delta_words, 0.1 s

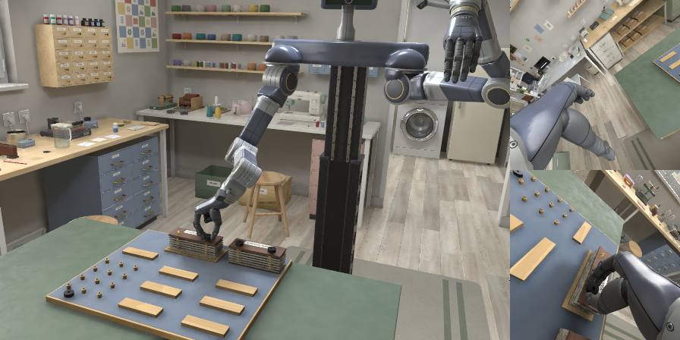R -125 568 1200, 0 100 0, -92 0 38, 17, tips 15 30 124, 24 61 126, 6 63 125, -10 43 56, -22 42 51. L 461 71 1058, 0 100 0, 36 0 93, 96, tips 15 12 123, 21 -106 124, 4 -106 125, -13 -107 122, -28 -104 102. Base. Camera 1482, 1 29 96, 100 -3 0

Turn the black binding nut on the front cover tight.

R right 0 cw 2 close 1t500499500i500501500m500501500r500500500l500500500 L away 1 B500500500
